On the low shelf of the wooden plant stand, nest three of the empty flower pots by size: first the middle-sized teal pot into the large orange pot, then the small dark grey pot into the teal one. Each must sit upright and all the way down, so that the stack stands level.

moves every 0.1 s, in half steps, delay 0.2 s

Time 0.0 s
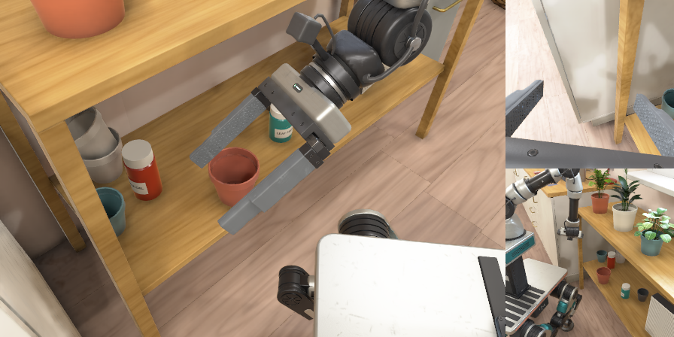C549 R487603330426554459466523591128e548477363

hold
R500502498
R503510492498498498500e502508506
R510522479494492494500e507520515
R517538467489488489500e516534527
R524552454487484485500e523550536
R528566446487480483500e530566544
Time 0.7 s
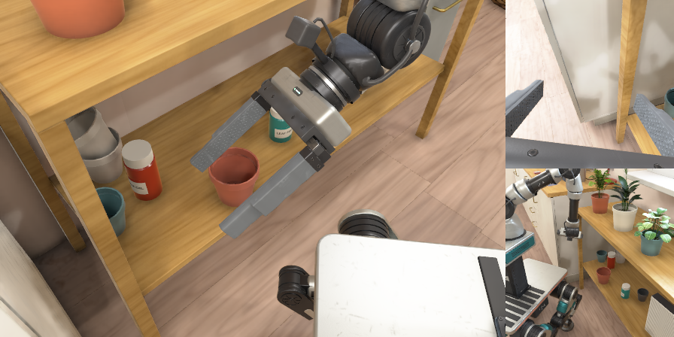C549 R488605328428554456465525590128e549480365

R526576448488478481500e540580549
R521584456493480483500e548594550
R510588471499484484500e560604549
R494592494507490489500e568612545
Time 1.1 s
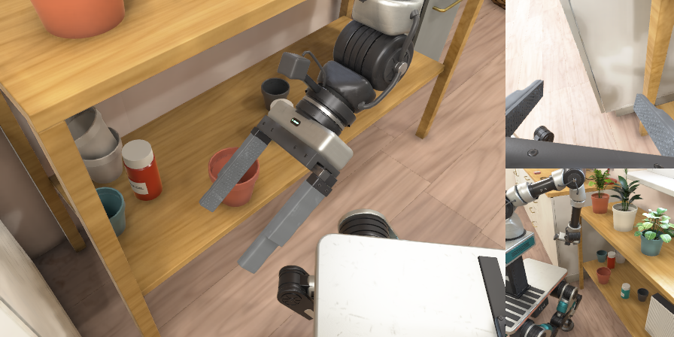C549 R492617319440557444458536583128e555493373

R470590522513498493500e575618538
R446586554522508498500e581618530
R425576588526520504500
R413562621531532508500e587618509
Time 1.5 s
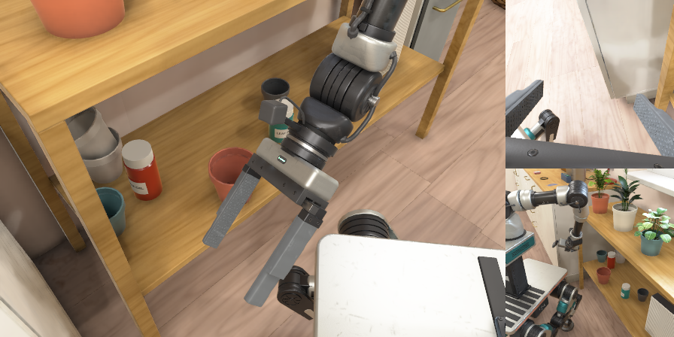C549 R491632319447563443455536582128e567513380

R409546646533542511500
R411528668533550513500
R423512675531552516500e577598486
R443500665525550514500e565582483
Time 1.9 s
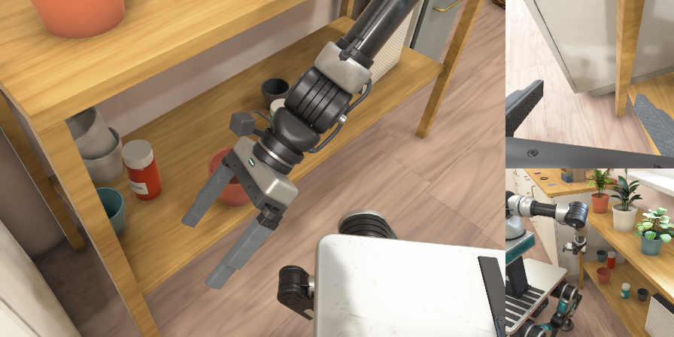C549 R474644343433568470474517595128e581532381

R461492645521544514500e555570482
R475490616515536511500e541556483
R488490579511526509500e529538488
R495494542e515522493
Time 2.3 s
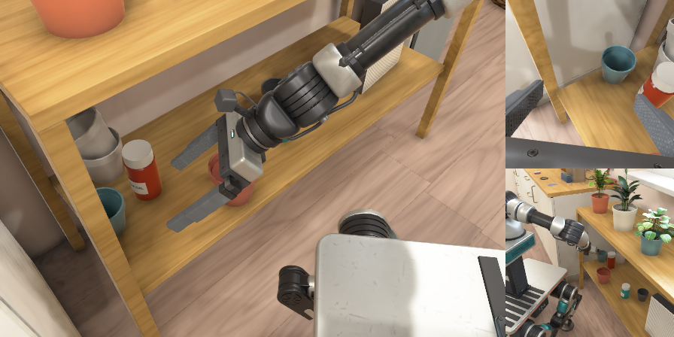C549 R466643367425566496497504600128e590544379

Re508512495
hold
hold
hold
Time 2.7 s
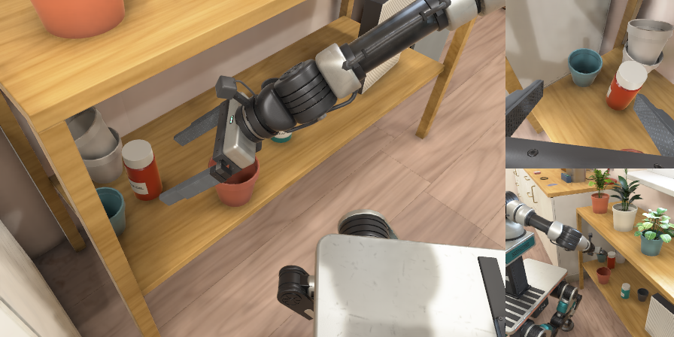C549 R465642375423563504506501600128e592547378

R490508495502504500468
R473518490500508500460
R447534484500512502460
R425546484500514502460e436572473
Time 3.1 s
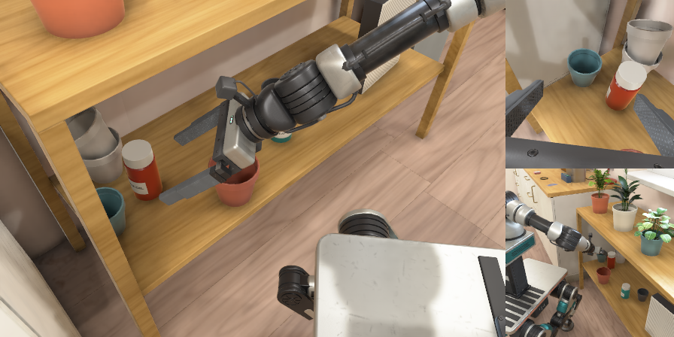C549 R463644374423563506508500600107e591549377

R405556485500516502460e405566469
R391558493500516502468e379546469
R390556499500514502500e367530466
R396550502502510502500e371516464
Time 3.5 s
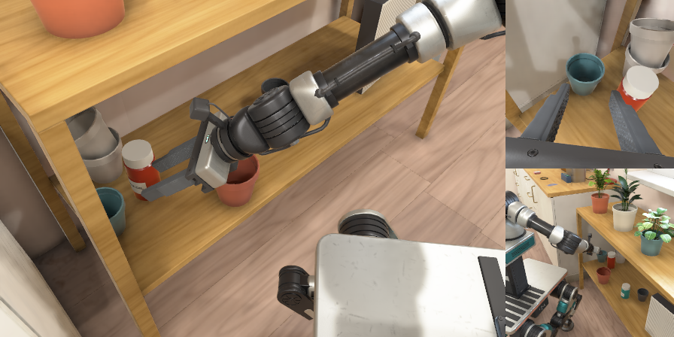C549 R448652372423562513517500599035e576560372

R418538502502508502500e393510466
R440526503e422502474
R468514501500504500500
R486506501
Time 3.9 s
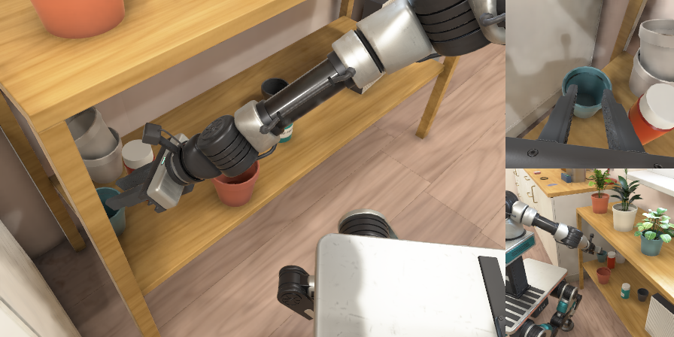C549 R433660372423562517522500598035e557562367

hold
hold
R500500500
R498500500
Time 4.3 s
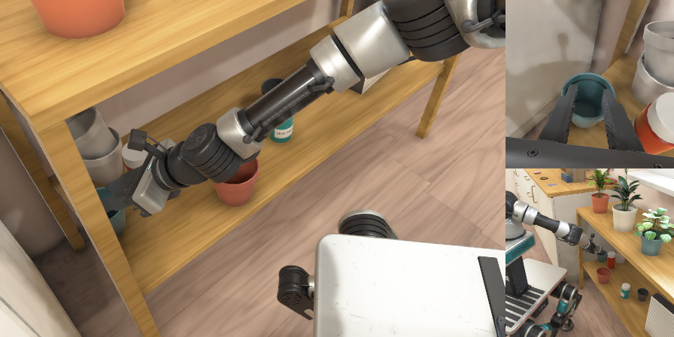C549 R431661372423562518522500597035e554562366

R490504503
R480510504
R474520506e466508481
R472526506e460508475
R478528504e466510475
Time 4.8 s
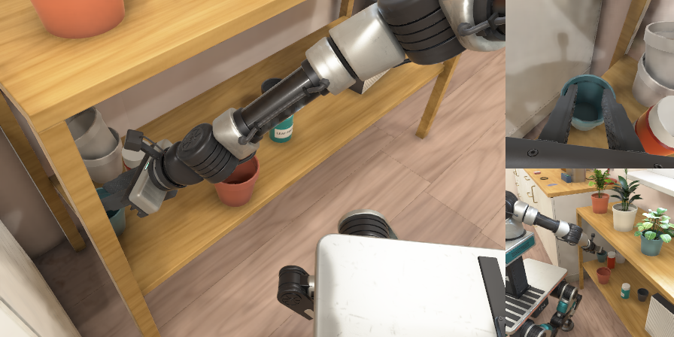C549 R429662373423562518522500597035e551563364

R484524503e476514478
R492516501e487512485
R496508502e494506494
Re498500498
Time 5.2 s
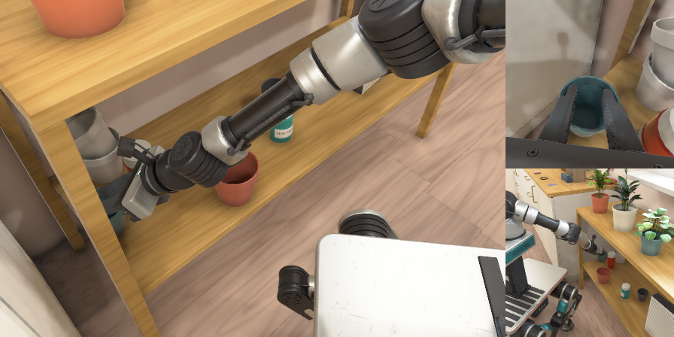C549 R425666373423562518522500597035e546565360

hold
hold
R500500500500500500515
hold
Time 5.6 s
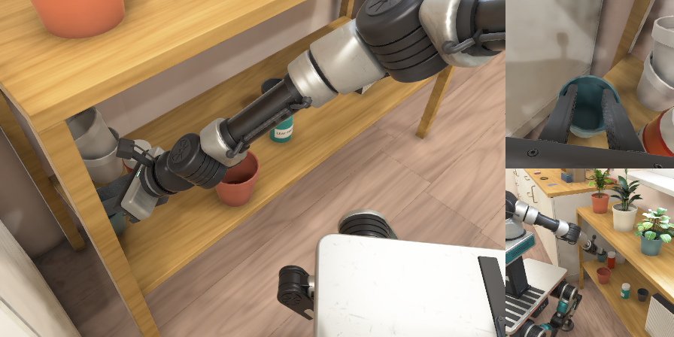C549 R425667373423562518522500597035e546565360

hold
hold
R502496500500500500505
R506486500
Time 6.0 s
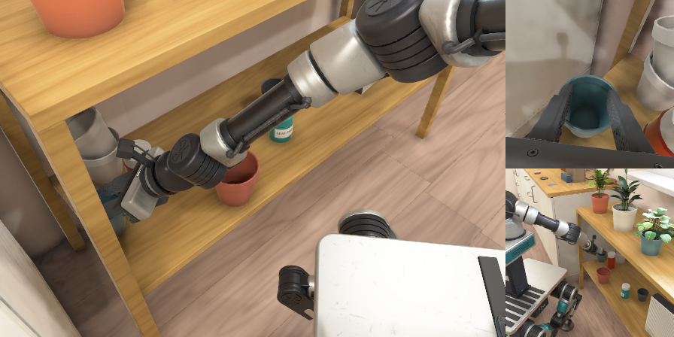C549 R425667373423562518522500597049e546565360

R514470497500502500500
R530448494500504502500
R545428490500508500500
R566412493500510500500
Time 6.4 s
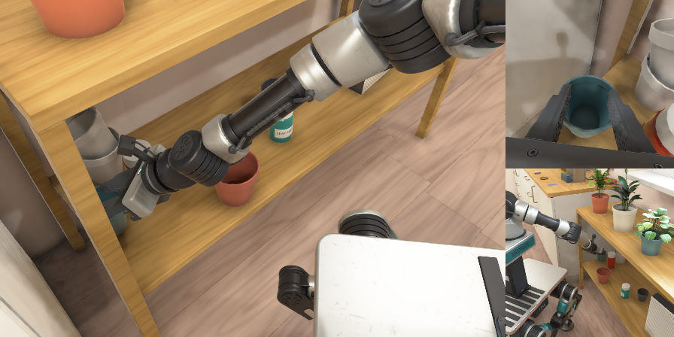C549 R427662373423562518523500597051e548561364

R578406492500512500500e559414560
R594414497500516500500
R604424500500518500500
R615442507500520500500
